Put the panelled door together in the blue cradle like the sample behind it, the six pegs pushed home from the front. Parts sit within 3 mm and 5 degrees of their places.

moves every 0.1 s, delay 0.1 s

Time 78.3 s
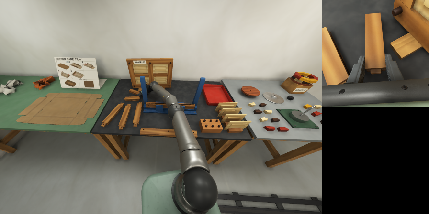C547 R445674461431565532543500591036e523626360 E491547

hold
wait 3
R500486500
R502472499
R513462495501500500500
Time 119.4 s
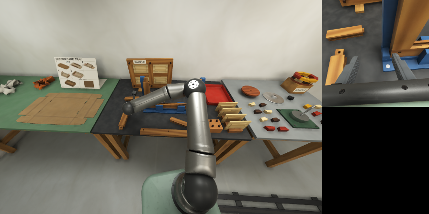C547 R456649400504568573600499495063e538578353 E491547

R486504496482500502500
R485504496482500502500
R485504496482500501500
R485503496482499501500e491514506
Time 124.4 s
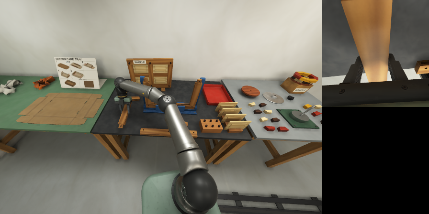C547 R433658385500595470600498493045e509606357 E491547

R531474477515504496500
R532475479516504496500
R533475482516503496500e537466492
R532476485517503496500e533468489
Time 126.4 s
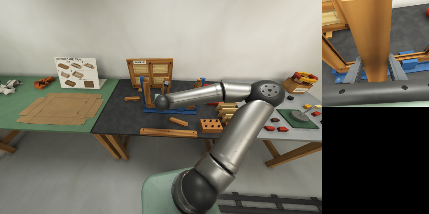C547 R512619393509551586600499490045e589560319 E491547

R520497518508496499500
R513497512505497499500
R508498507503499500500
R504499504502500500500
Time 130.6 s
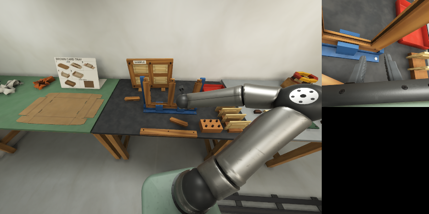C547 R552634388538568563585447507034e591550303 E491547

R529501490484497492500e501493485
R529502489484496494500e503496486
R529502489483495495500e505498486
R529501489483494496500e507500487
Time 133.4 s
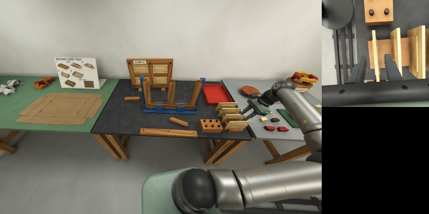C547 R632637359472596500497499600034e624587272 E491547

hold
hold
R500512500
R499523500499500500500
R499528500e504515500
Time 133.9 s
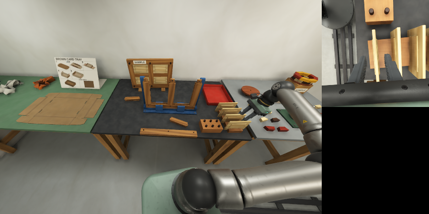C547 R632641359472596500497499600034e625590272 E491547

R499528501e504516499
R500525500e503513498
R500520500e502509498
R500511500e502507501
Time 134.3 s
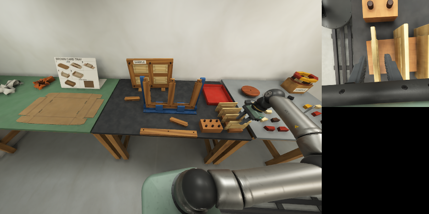C547 R632651359472596499497500600034e626594272 E491547

hold
hold
R500500500500500500466
hold
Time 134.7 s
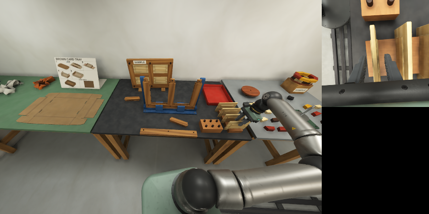C547 R632654359472596499497500600034e626596272 E491547

hold
hold
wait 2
R500487500
R500474500
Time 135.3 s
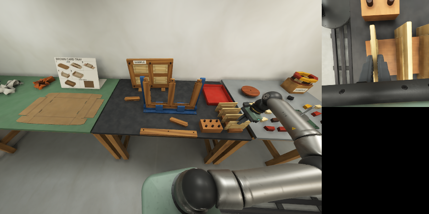C547 R632653359472596499497500600008e626595272 E491547

R496463502
R490459505
R478461509
R467468513500501500500
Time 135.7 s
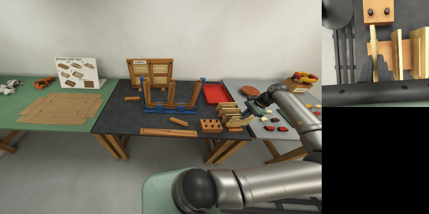C547 R629637361472596499497500600008e623586274 E491547

R462472516
R461473517500501500500
R460473517500501500500
R460473516500501500500
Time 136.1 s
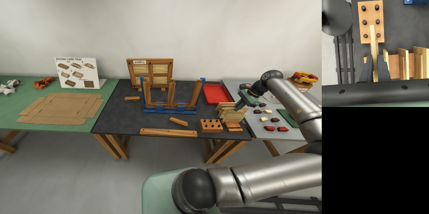C547 R612624368473596500499500600008e619577279 E491547

R461473516
R461473517500501501500e489487518
R461473517e488487520
R461473517500501500500e486485520
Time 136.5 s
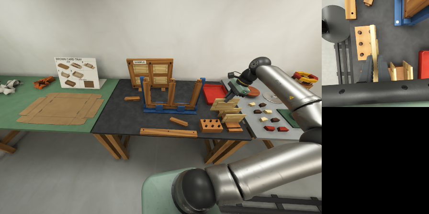C547 R594612375472596500500500600008e614570287 E491547

R460473516
R461474516500501500500
R461474517
R460473517500501500500
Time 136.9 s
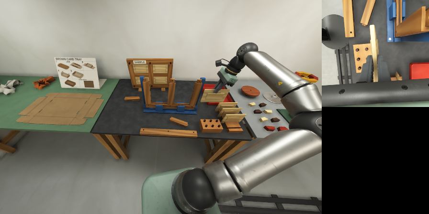C547 R576600383473596500502500600008e606563297 E491547

R460473517
R461474516500501500500
R461474516
R461474517501501500500
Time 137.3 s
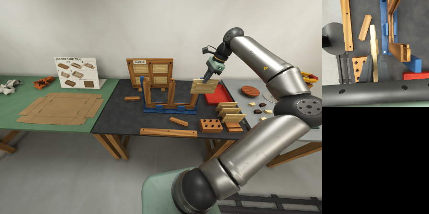C547 R559588390473596500503501600008e595557308 E491547

R462474516
R465476515500501500500
R473482512
R483488507
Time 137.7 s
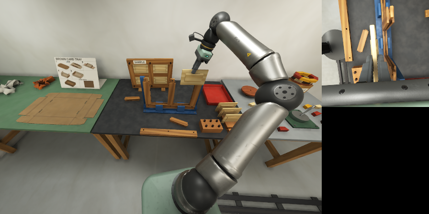C547 R544578396473596501504500600008e586554316 E491547

R491493504
R495497503
R497499501
hold
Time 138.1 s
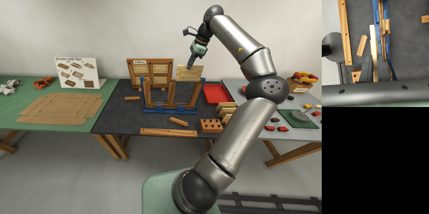C547 R538574399473596501504500600008e581553319 E491547

hold
hold
R502500513
R502501525
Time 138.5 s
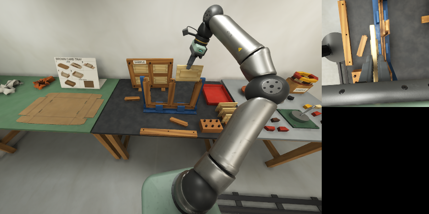C547 R538574399473596501504500600008e580554321 E491547

R500509524
R501515514500501500500
R501518506
R500518502
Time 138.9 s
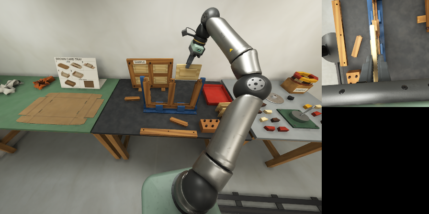C547 R539579408473596501505501600008e578558327 E491547

R500516500
R500513500
R501508500
hold
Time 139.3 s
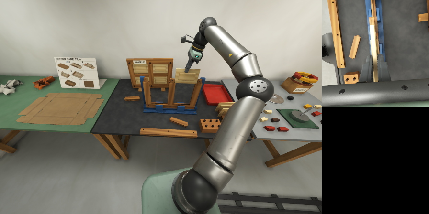C547 R539586408473596501505501600008e580559326 E491547

hold
hold
R499515500
R500532500
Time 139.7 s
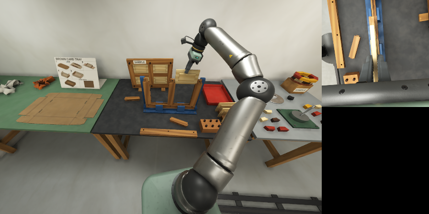C547 R539589408473596501505500600008e582560326 E491547

R501540500
R500540500
R500541500
R500541500
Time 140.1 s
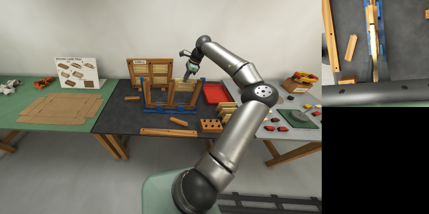C547 R539605408473596501505501600008e587564325 E491547

R500540500
R500541500
R500540500
R501537500
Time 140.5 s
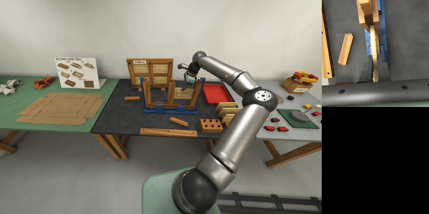C547 R539626408473596501505501600008e593572326 E491547

R501529499
R500521500
R500517500
R500514500
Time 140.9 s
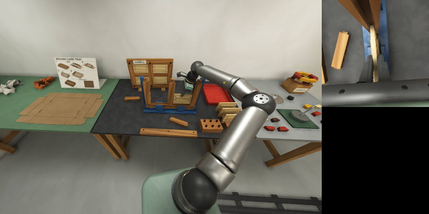C547 R539637408473596501505501600008e595577326 E491547

R500508500
hold
hold
R500501500500500500514
hold
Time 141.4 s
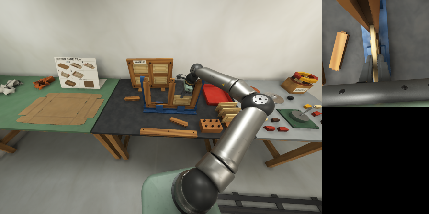C547 R539638408473596501505501600008e595577327 E491547

hold
hold
R500493499
R500480499
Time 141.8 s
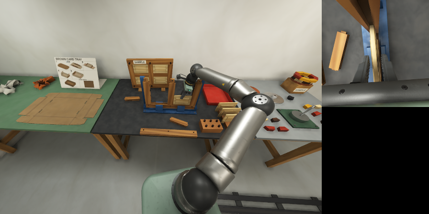C547 R539639408473596501505501600022e595577326 E491547

R499476488
R498482470
R500489456
R502493452e520487462
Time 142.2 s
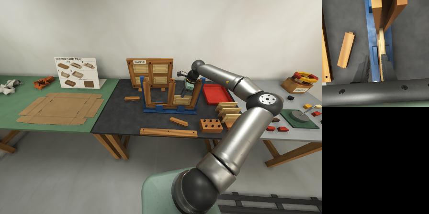C547 R538630399473596501505500600022e599570317 E491547

R513497459500499500512
R532501475
R545503487499499500500
R550504492499499499500
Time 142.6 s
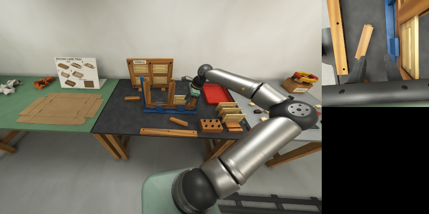C547 R548629384473596501504500600034e608569303 E491547

R551505494500499499500
R550505495500499499500
R550505495500498499500
R550505494
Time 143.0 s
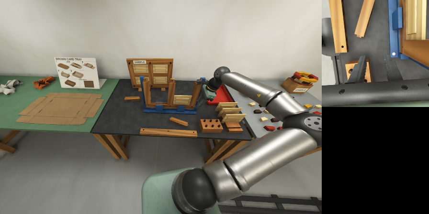C547 R570631381474597501502500600034e614573294 E491547

R550505494500499499500
R549504495
R549504495500499499500
R550505494
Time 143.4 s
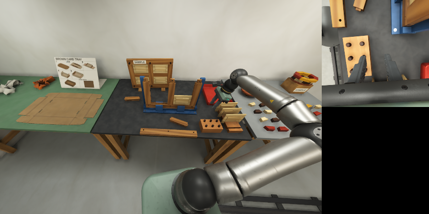C547 R593633379475597500501500600034e618578288 E491547

R549505494500499499500
R549504495500499498500
R550505495499499498500
R547505495500499499500
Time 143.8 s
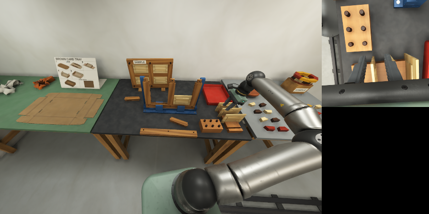C547 R615635376476597500499500600034e620582287 E491547

R540504495500499499500e504511502
R531503496500499499500
R520502499
R508501499
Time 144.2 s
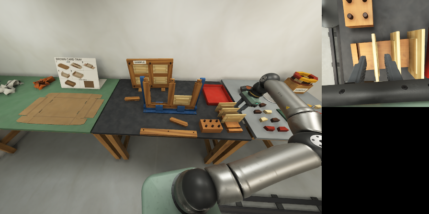C547 R632637375477597499497500600034e621586288 E491547

hold
hold
hold
R500511500
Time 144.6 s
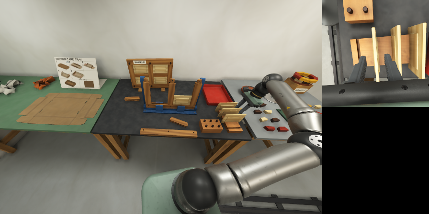C547 R633637374477597499497500600034e621586288 E491547

R499523500
R499528500
R499528500
R500525500
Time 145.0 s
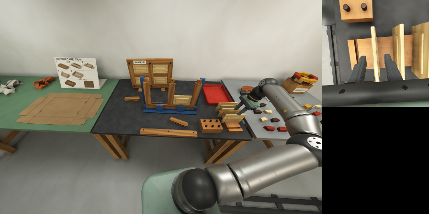C547 R632647374477597499497500600034e623591287 E491547

R500519500
R500511500
hold
R500500500
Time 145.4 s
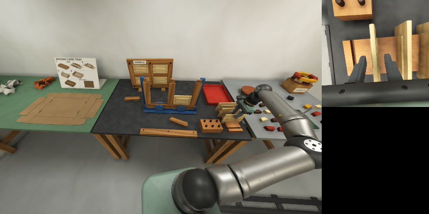C547 R632654374477597499497500600034e623593287 E491547

R500499500500500499466
hold
R500500500
hold
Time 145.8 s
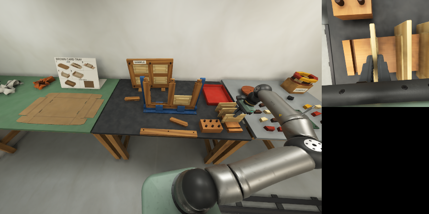C547 R632654374478598499497500600008e623593287 E491547

hold
hold
R500487500
R499472500
R493461501
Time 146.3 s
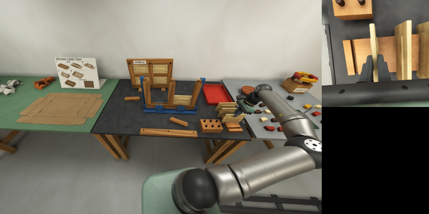C547 R632650374478598499497500600008e622590287 E491547

R484458503
R469463506
R458472508500501500500e493484502
R453477510
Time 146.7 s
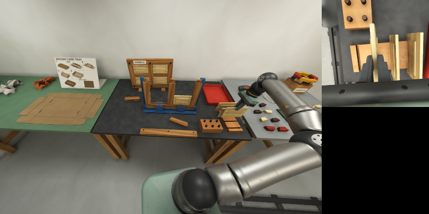C547 R622633376478598500498500600008e619581288 E491547

R451477510500501501500
R451477509
R452478509
R452478509500501500500
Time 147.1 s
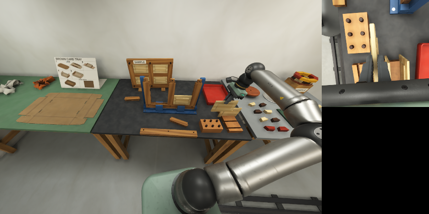C547 R603624380478598500499500600008e616575290 E491547

R452478510
R452478509500501500500
R452478510
R452477509
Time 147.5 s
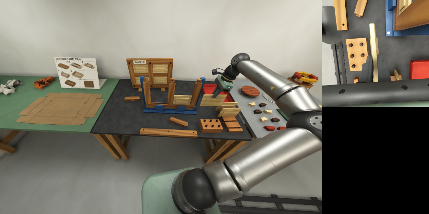C547 R579613385478598500500500600008e607565297 E491547

R452477509500501501500
R452478509
R452478510500501500500
R452478510
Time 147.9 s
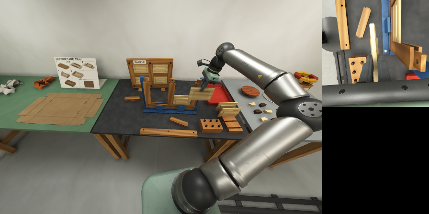C547 R557603389478598500502500600008e598558305 E491547

R452478509
R452478509500501500500
R452477510
R452477509
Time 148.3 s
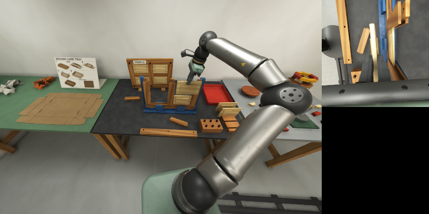C547 R535593393478598500503500600008e586553315 E491547

R452478509500501500500
R452478510
R452478510
R453479509
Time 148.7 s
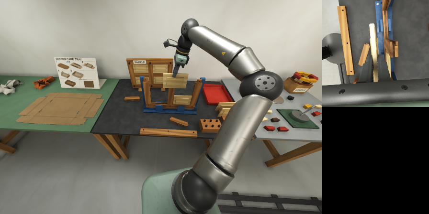C547 R514583397479598500504501600008e570550324 E491547

R456480508500501500500
R466484506
R478490504
R488494503
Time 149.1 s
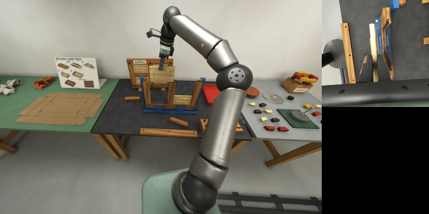C547 R498576400479598500505501600008e558550330 E491547

R494497502
R497499501
hold
hold
